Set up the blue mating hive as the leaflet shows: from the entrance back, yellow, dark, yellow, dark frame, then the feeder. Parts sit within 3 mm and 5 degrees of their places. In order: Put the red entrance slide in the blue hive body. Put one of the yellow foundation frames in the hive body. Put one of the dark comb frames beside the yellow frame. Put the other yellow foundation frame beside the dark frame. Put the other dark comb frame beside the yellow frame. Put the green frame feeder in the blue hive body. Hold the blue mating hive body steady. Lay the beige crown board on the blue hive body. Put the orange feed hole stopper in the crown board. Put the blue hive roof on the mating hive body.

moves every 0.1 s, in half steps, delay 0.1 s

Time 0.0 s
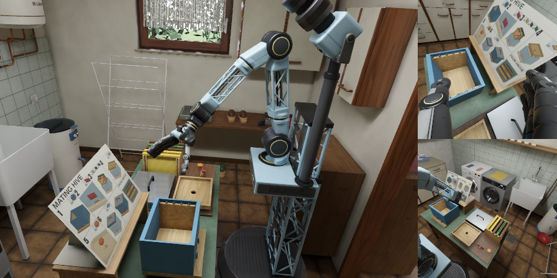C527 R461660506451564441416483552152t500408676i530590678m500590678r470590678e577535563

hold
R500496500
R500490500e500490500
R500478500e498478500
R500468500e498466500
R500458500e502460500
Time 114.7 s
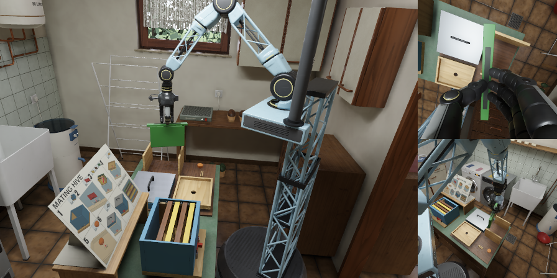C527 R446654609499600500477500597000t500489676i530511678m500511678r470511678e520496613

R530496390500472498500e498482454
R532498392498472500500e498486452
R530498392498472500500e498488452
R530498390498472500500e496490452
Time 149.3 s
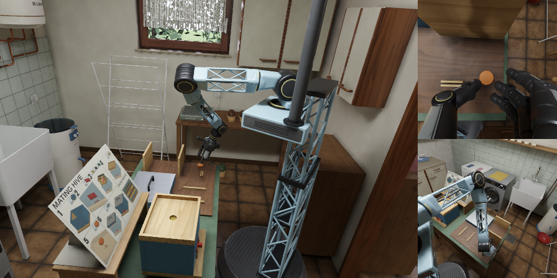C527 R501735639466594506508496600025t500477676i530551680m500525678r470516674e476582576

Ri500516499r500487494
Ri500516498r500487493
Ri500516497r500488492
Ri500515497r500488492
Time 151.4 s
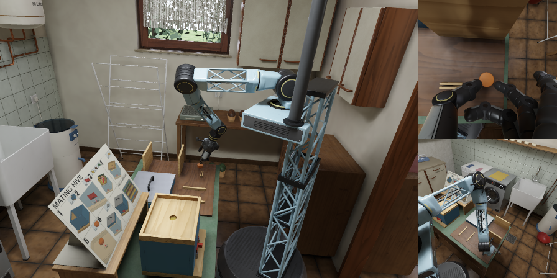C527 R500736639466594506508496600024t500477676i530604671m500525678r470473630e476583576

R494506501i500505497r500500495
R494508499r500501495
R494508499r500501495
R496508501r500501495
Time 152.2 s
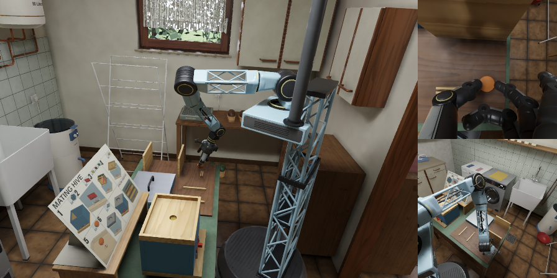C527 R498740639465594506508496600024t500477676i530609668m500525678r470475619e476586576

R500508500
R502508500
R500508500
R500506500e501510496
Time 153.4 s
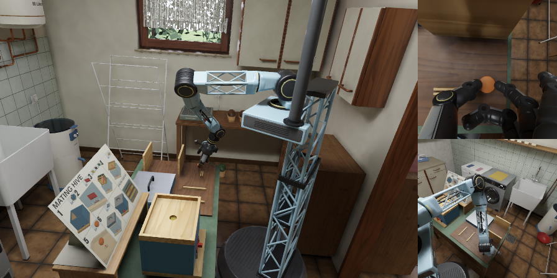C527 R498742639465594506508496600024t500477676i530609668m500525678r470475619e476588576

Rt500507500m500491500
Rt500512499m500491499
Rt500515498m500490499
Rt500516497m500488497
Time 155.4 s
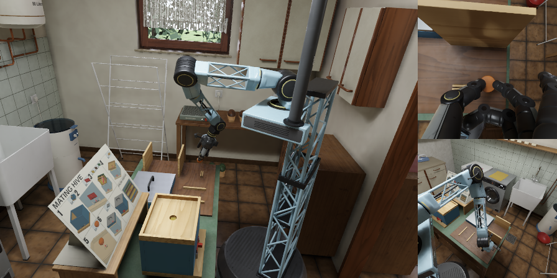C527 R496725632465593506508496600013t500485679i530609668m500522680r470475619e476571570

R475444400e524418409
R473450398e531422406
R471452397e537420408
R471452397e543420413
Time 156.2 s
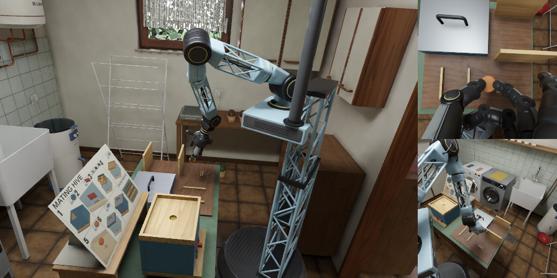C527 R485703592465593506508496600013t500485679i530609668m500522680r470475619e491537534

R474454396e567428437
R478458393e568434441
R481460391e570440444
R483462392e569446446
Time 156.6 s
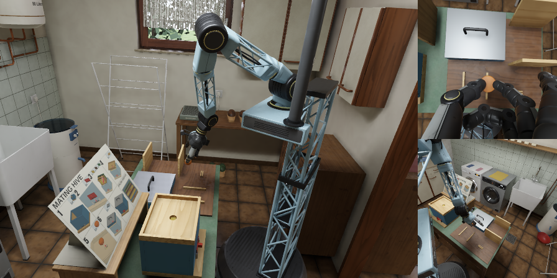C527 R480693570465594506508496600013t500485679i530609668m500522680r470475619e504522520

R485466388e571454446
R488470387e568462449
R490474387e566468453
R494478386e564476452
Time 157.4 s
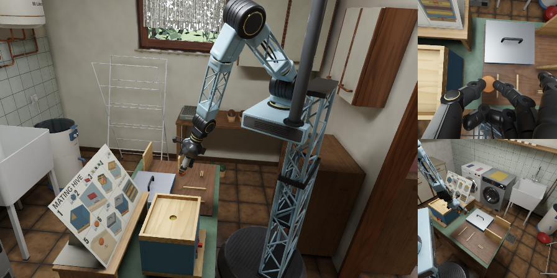C527 R475681523465594506508496600013t500485679i530609668m500522680r470475619e532508499

R507494383e558504451
R507496383e556510451
R509496383
R509494383
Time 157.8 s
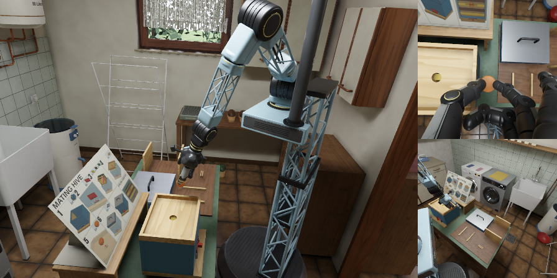C527 R477680499465594506508496600013t500485679i530609668m500522680r470475619e544508489

R511496386
R510496388
R509500393e532520468
R507514413e512526474
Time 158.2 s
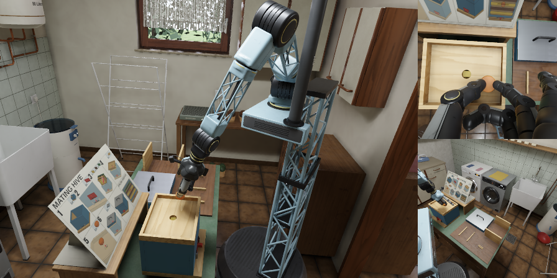C527 R478679475465594507508496600013t500485679i530609668m500522680r470475619e555512480

R505532442498498500500e497534477
R503536468498498500500e494532482
R501528488e492524488
R500514498
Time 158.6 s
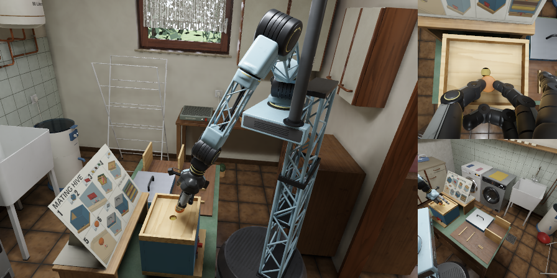C527 R479684461465594506508496600013t500485679i530609668m500522680r470475619e556518475

hold
hold
hold
hold
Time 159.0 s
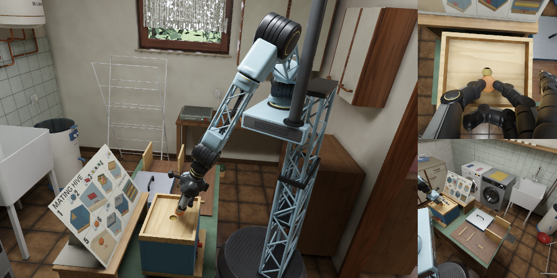C527 R479686461465594506507497600013t500485679i530609668m500522680r470475619e555519474

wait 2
R498502502
R496504501
R494506501
R492506500
R492506500
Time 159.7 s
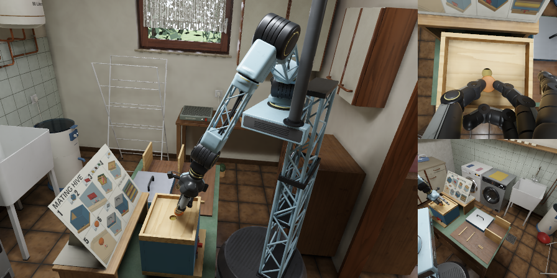C527 R478687461465594506507497600013t500485679i530609668m500522680r470475619e555520474

R492506500
R492506500
R492506500
R492506500
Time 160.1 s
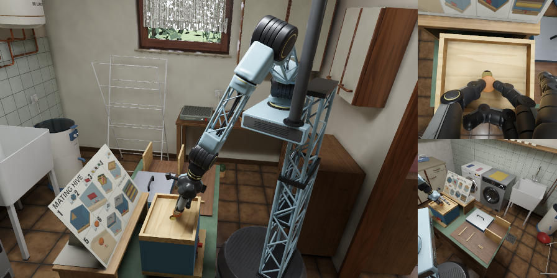C527 R477688461465594506507497600013t500485679i530609668m500522680r470475619e553522474

R492506500
R492506500
R493506503
R493506503
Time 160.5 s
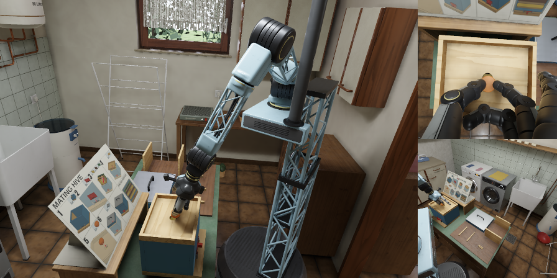C527 R475690461465594506507497600013t500485679i530609668m500522680r470475619e551523474

R492506500
R492506500
R492506500
R494506501500502500500
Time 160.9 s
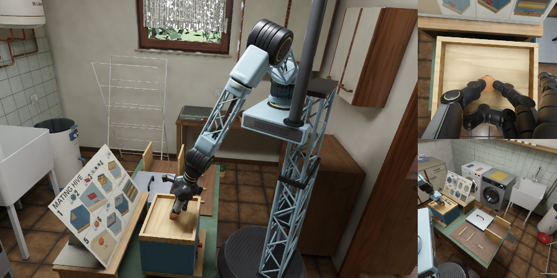C527 R473691461465594506507497600013t500485679i530609668m500522680r470475619e550525474

R496506501
R500506502
R502508500
R502508500
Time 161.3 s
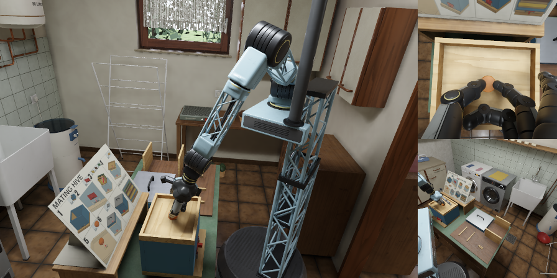C527 R472692461465594506508497600013t500485679i530609668m500522680r470475619e549526473

R500508502
R500506502
hold
R500498500t500493497
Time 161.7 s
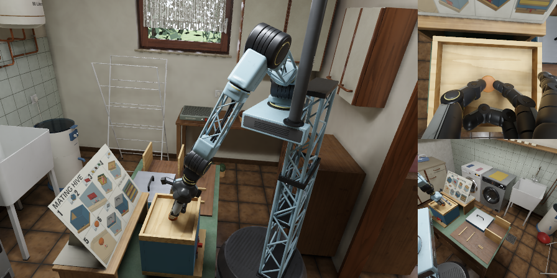C527 R472694461465594506508497600013t500485679i530609668m500522680r470475619e549527473

Rt500492497
Rt500492496
Rt500497496
R500500498t500502499
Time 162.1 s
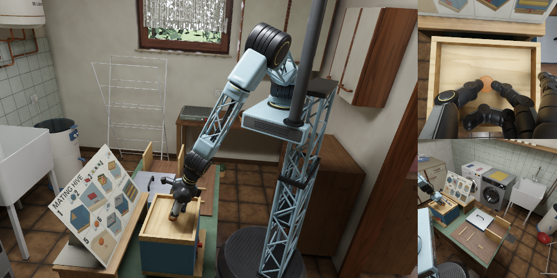C527 R472694462465594506508496600015t500479676i530609668m500517678r470475619e549527473

Rt500505501
Rt500497502m500508500
Rt500494502m500507499
Rt500492501
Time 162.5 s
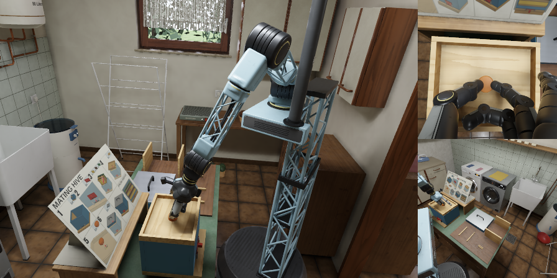C527 R472694461465594506508496600014t500480675i530609668m500517678r470475619e549527473

Rt500497501m500509500
Rt500499500m500510501
Rt500501500m500511501
Rm500508500
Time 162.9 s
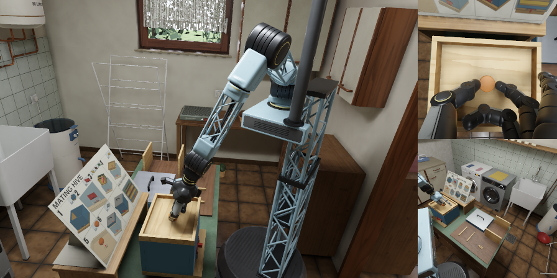C527 R472694461465594506508497600031t500474676i530609668m500528678r470475619e549527473

hold
hold
hold
R500484498
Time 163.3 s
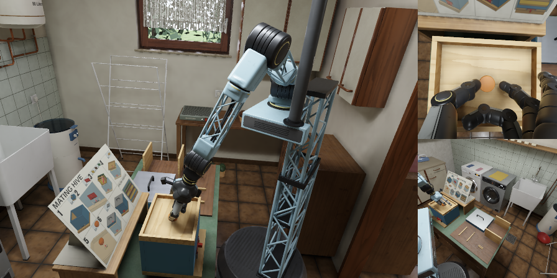C527 R472694461465594506508497600038t500475676i530609668m500536678r470475619e549527473

R501470496502496498500
R501468496508478500500
R502480500513462499500
R502488500517450498500
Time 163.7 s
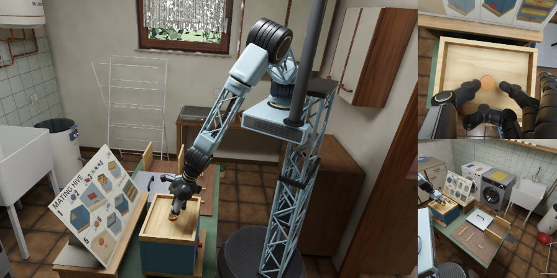C527 R472689461465593506498493600038t500475676i530609668m500536678r470475619e549524474

R502492502519446496500
R504494501519444496500
R504494501517444498500
R504496501517446498500
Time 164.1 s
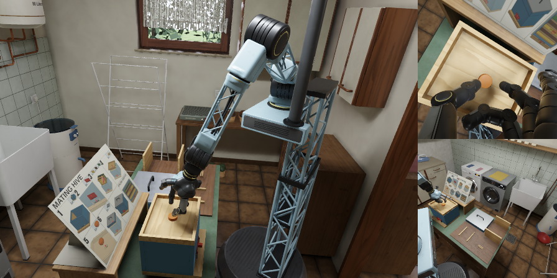C527 R473687461465594505461481590038t500475676i530609668m500536678r470475619e548521477

R503496503519446498500
R503496503519444496500
R503496503519444496500
R501498504517446498500
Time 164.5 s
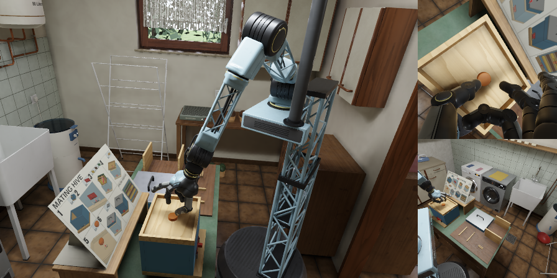C527 R473686461465594504429471564038t500475676i530609668m500536678r470475619e546519479

R503498503517448498500
R504496501515456497500
R502496500511464498500
R500498502509470498500
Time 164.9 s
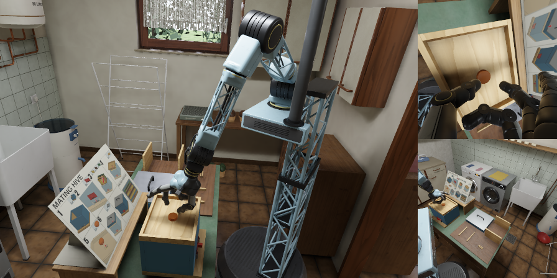C527 R474686461466594503411467532038t500475676i530609668m500536678r470475619e543517482

R502500502511472498500
R502498502511474498500
R502498500508476500500
R500498500504484499500
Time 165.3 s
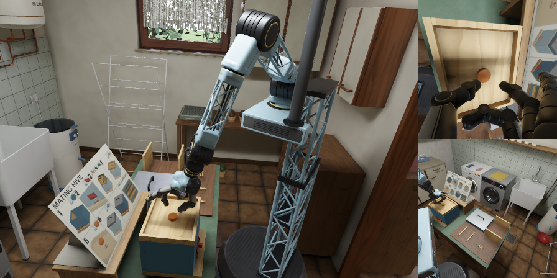C527 R474686462466594503407466511038t500475676i530609668m500536678r470475619e541517484

R502500500502492498500
R500500502500498500500
hold
hold
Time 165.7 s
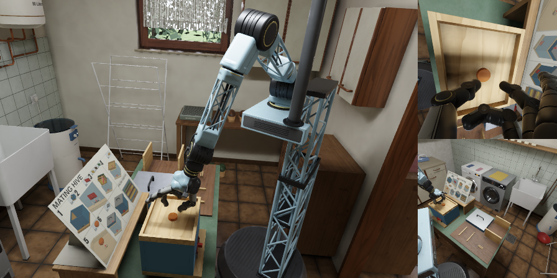C527 R474686462466594502406466505038t500475676i530609668m500536678r470475619e540516485

hold
hold
hold
R499498516t500488499i500486507m500499500r500514529
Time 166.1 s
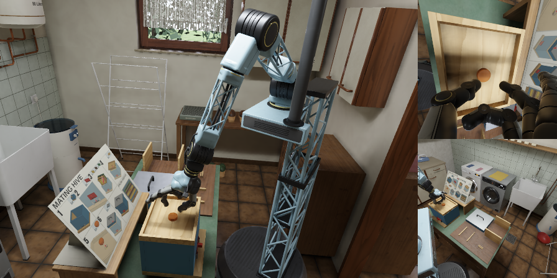C527 R474686462466594502406466505038t500475676i530609668m500536678r470475619e541516485

R496496538i500483509r500561559
R491494570500500498500i500482508
R488492592t500495500i500486505
R484490611498500498500i500489502
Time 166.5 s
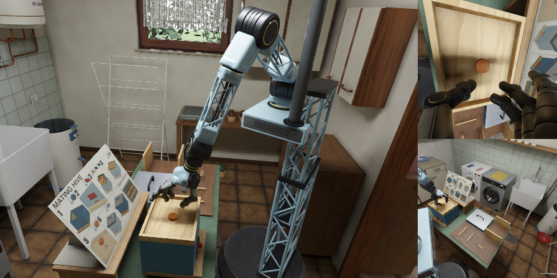C527 R473685471467594502406467505048t500464676i530592677m500536678r470526676e540515486

R485490614498500498500i500491501
R485492615i500491500
R485492617501502496500i500491500e478492526
R485492617i500490500e473492529
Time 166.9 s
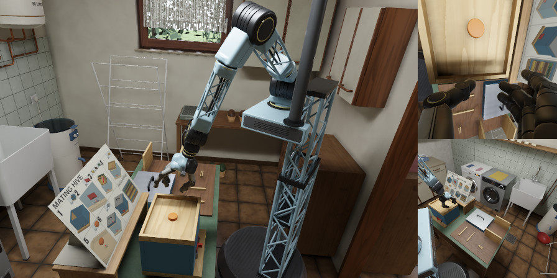C527 R470684495468595501405468505049t500463676i530578678m500536678r470535678e538512490

R485492617i500490500e469494530
R479496616500500498500i500489500e463502529
R473502613i500489500
R464512609i500489500
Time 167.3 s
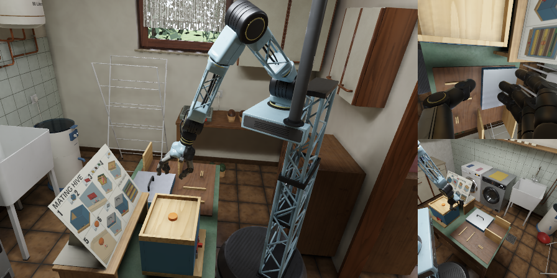C527 R466682519470595501405470506049t500463676i530565678m500536678r470535678e532511496

R455520605i500489500
R446528599i500489500e434544531
R437536591500500502500i500489500e433556526
R431544581i500489500e433566524
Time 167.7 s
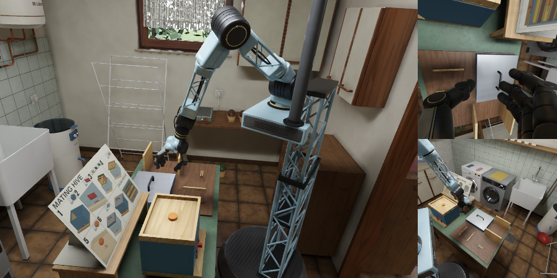C527 R456687540470595502405470506049t500463676i530552678m500536678r470535678e520517503

R427550574501500504500i500488500e434570529
R424556567i500494500e436574531
R425558563501500504500t500503500i500501500m500498500r500499500e438576531
R428564556499500504500t500499500i500495500m500501500r500501500e443582528
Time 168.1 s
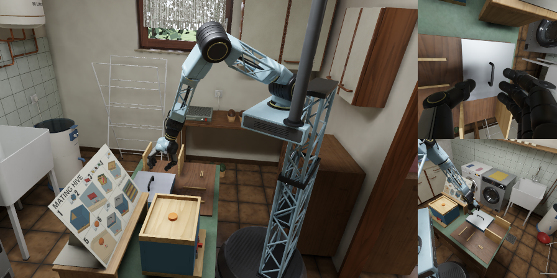C527 R441698555469595502405469505049t500463676i530541678m500535678r470535678e505531510

R435570545499500506500t500499500m500501500e450586524
R448570530m500501500r500501500e462580516
R460562514e471568510
R474544505e483550502
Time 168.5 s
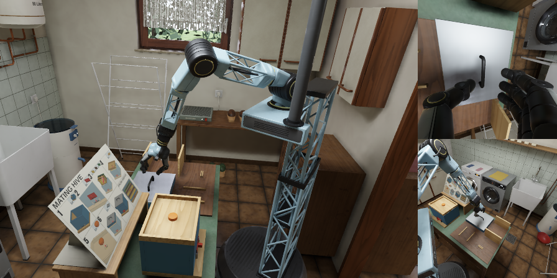C527 R429712564467594501406467505050t500463676i530537678m500536678r470536678e494547517

R487528501
R496514499
R498504500
hold
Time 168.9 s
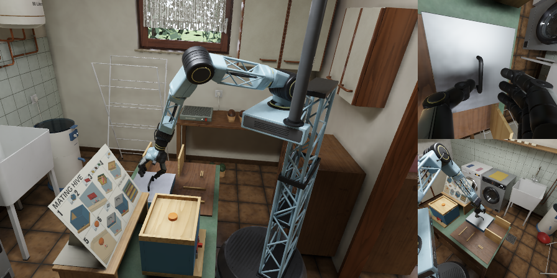C527 R426717564466594501406466505050t500462676i530536678m500536678r470536678e492554518

R500500500
hold
hold
hold
hold
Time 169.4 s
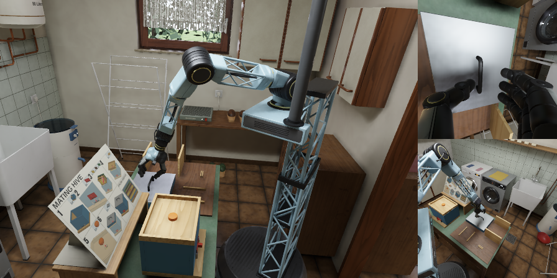C527 R426718564466594502406466505050t500462676i530536678m500536678r470536678e492555518

R504514501t500503500i500496500m500497500r500496500
R508528502502502500500t500505500i500494500m500495500r500495500
R506540501r500495500
R500542502t500505500i500494500m500495500r500495500e496542491
R497538503t500505500i500494500m500495500r500495500e495536497
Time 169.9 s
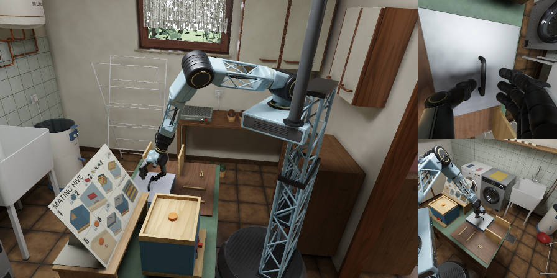C527 R427722564466594503406466506043t500466676i530531678m500532678r470532678e491559516

R493526503500500500500t500505500i500494500m500495500r500495500e496526499
R496512501t500505500i500494500m500495500r500495500e498514500
Rt500505500i500494500m500495500r500495500
Rt500505500i500494500m500495500r500495500
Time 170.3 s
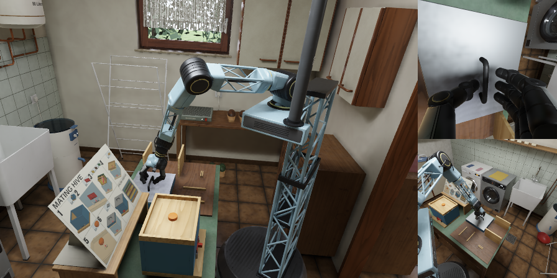C527 R426728564466594503406466506031t500471676i530525678m500526678r470526678e490565517

Rt500505500i500494500m500495500r500495500
R500500500t500505500i500494500m500495500r500495500
Rt500505500i500494499m500495500r500495500
Rt500501500i500494499m500495500r500495500
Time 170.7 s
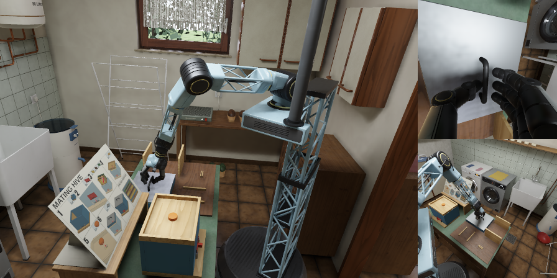C527 R426728564466594503406466506020t500477676i530518679m500520678r470520678e490565516

Rt500499500i500494500m500495500r500495500
Rm500495500r500495500
Ri500495500m500495500r500495500
Ri500495500m500495500r500495500
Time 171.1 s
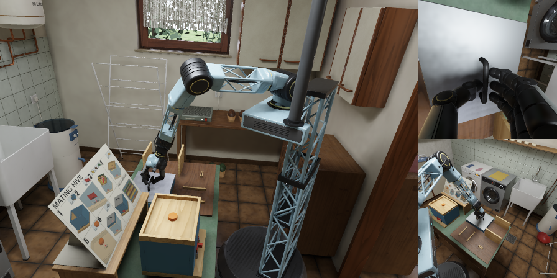C527 R426728564466594503406466506014t500477676i530511678m500514678r470514678e490565516

Ri500499500m500495500r500495500
Rm500495500r500495500
Rt500509497i500494497m500497498r500497498
Rt500519493i500489495m500493496r500493496
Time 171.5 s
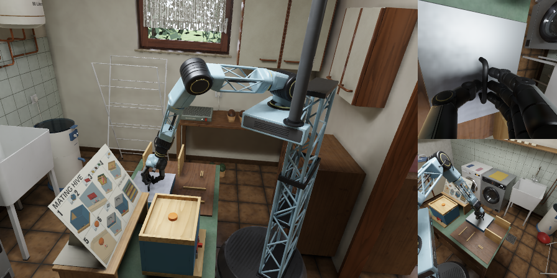C527 R426728564466594503406466506010t500476676i530510679m500509679r470509679e490565516

Rt500525489i500485493m500489494r500489494
hold
Ri500485494r500488495
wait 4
R502496500
hold
hold
hold
R500486500
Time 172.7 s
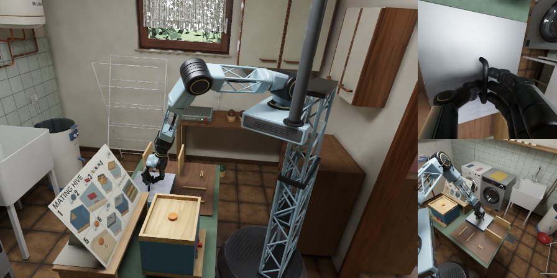C527 R426729564466594503406466506006t500479675i530508678m500509677r470509678e490565516

R502472500
R504448499e507450504
R511426498e514432501
R528410496e524418495
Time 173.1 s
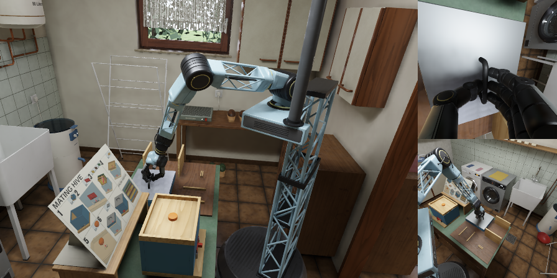C527 R426722564466594503406466506006t500479675i530508678m500509677r470509678e491561516

R547406492e536410483
R564408487e544414477
R573412485e551414472
R579414486e555414475
